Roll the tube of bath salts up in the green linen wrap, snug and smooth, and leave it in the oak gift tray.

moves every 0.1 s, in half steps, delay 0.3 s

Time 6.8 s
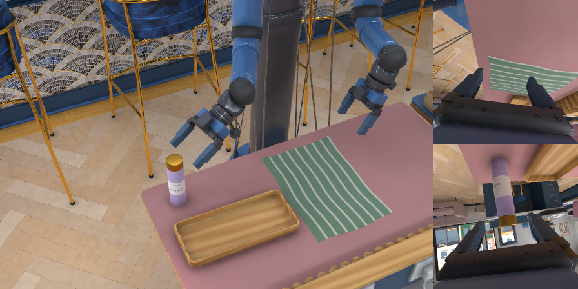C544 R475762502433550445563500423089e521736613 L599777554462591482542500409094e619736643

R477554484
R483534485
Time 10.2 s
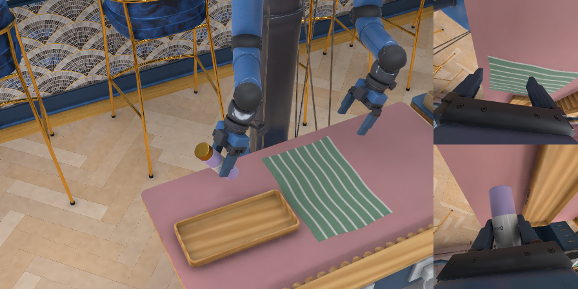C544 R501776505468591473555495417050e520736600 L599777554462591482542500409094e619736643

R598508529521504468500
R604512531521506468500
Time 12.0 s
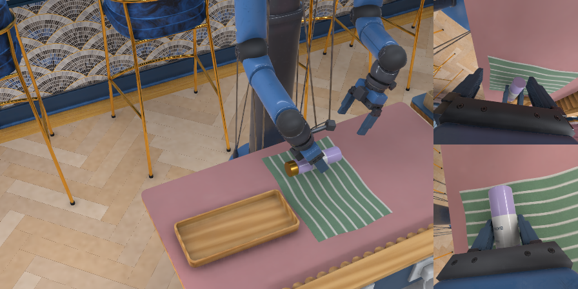C544 R574792527546587520541500409050e524736591 L599777554462591482542500409094e619736643

R498506499
hold
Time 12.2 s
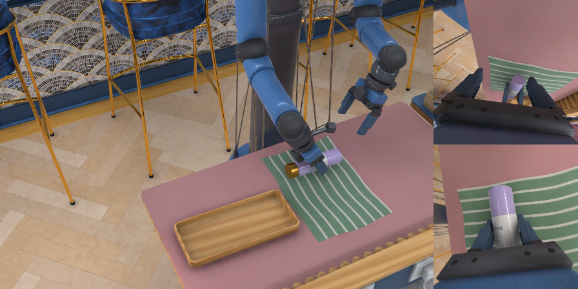C544 R575796527545587521542500409050e524736591 L599777554462591482542500409094e619736643

R500498500
hold
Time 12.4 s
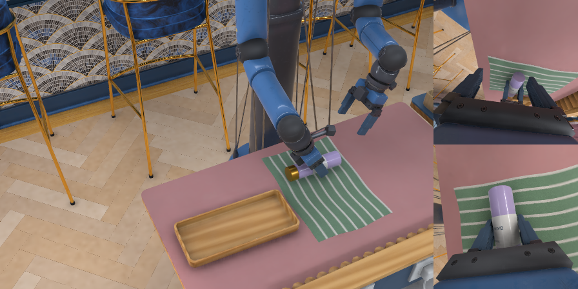C544 R575798527545587521542500409050e524735590 L599777554462591482542500409094e619736643

hold
hold
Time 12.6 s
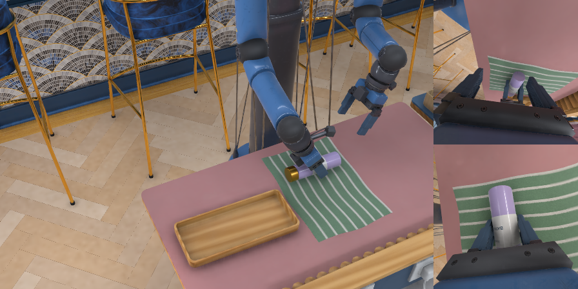C544 R575798527545587521542500409055e524735590 L599777554462591482542500409094e619736643

hold
R485468494497500508500 L483510503504500491487
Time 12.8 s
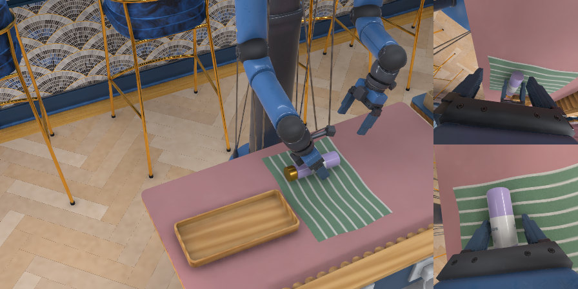C544 R575798527545587521542500409067e524735590 L599777554462591482542500409094e619736643

R469438488493500513497 L465520504509500481474
R460434491491500519500 L458522504511500478500
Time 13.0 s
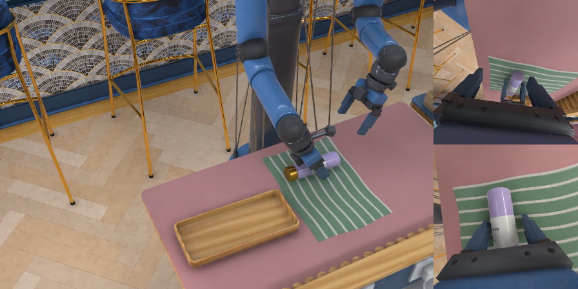C544 R575798527545587521542500409067e524735590 L599777554462591482542500409094e619736643

R451444499491500523500 L459520505511500478463
R441468514488500526489 L459520505511500478500
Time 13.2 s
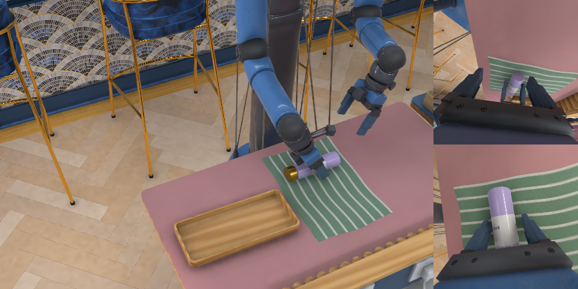C544 R574795526543588520542500409067e524736591 L598778554464592483542500409094e619736643

R433492528487500528482 L459522505511502478480
R430506535488498531500 L461526506511502478500
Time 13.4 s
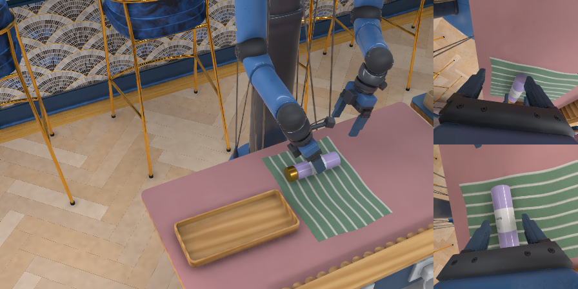C544 R569788525537591517542500409067e523736592 L593780554472595487542500409077e619736641

R430512538488498531494 L464530506508500479497
R435522535487500525500 L470532503505500484500
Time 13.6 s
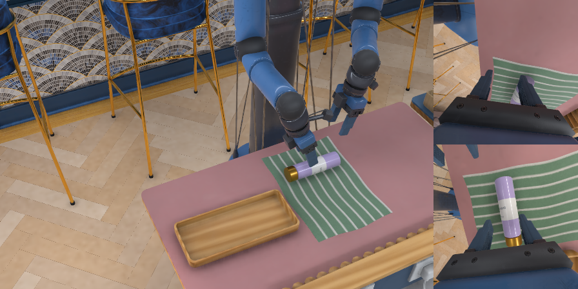C544 R563784526528595512541499409056e522736595 L589783555480598491542500409055e618736638

R443536530488500521500 L480534500504500488500
R461546523491500513500 L488534499503500492500
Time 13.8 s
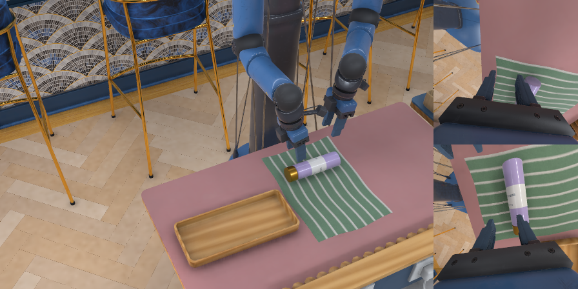C544 R555784530517598508542500409046e520736601 L584786556489599495541500409043e616736634

R479548515495500506500 L493532500501500496500
R493532507498500503500 L496518499
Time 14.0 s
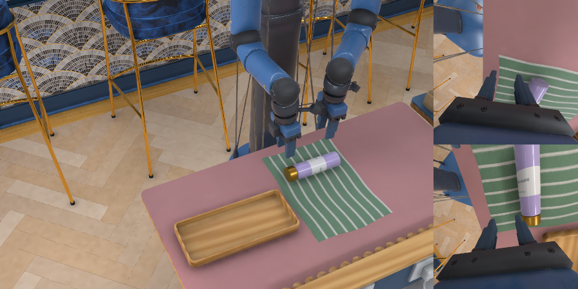C544 R548787534507600503542499409040e518736608 L581789556496600497541499409040e614735631

L500506500
R500500500
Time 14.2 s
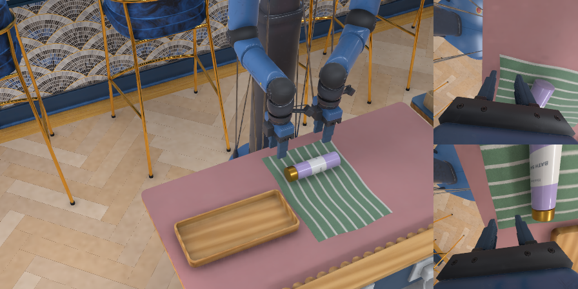C544 R543792537502600499542498409040e516736613 L579793556499600498541499409040e612735630

hold
hold
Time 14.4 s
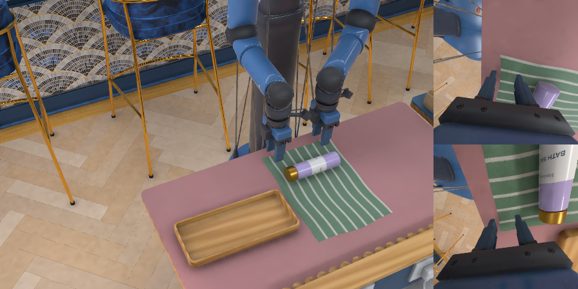C544 R542796538500600498542498409040e516736615 L579796556500600498541498409040e612735629

hold
L498498499
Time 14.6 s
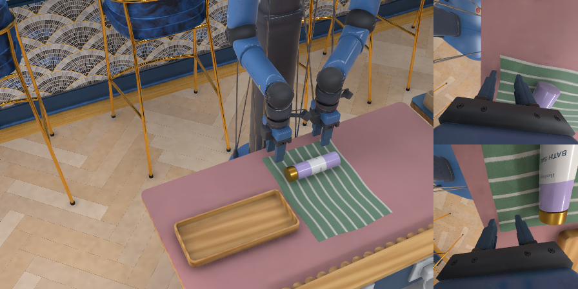C544 R542796538500600498542498409040e516736615 L579796556500600498541498409040e612735630

hold
hold
L499500502
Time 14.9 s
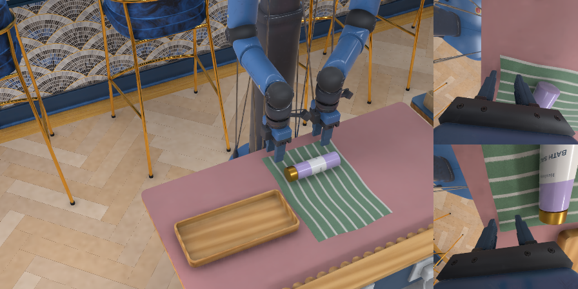C544 R542796538500600498542498409040e516736615 L579796556500600498541498409040e612735630

hold
hold
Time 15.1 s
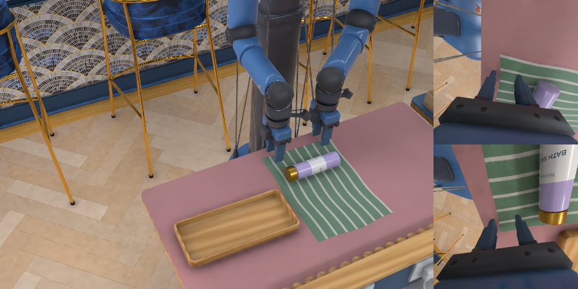C544 R542796538500600498542498409040e516736615 L579796556500600498541498409040e612735629

R500510503 L501510498498500499500
R500522503500502500500 L502520497
R499524502 L501522498
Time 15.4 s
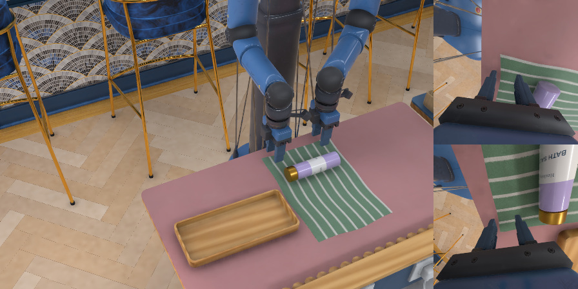C544 R542796538500600498542498409040e516736615 L579796556500600498541498409040e612735630

R500520500 L501518498
R500516500 L501516498
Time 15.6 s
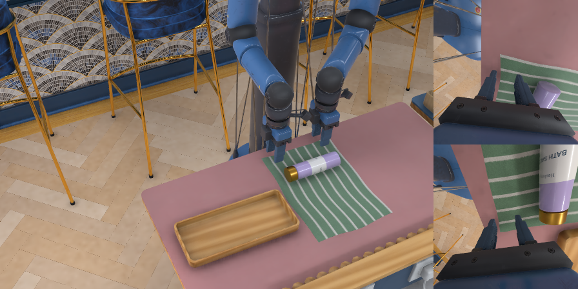C544 R542797538500600498542498409040e516736615 L579797556500600498541498409040e612735630

R500516500 L500512500501498498500
L500514500
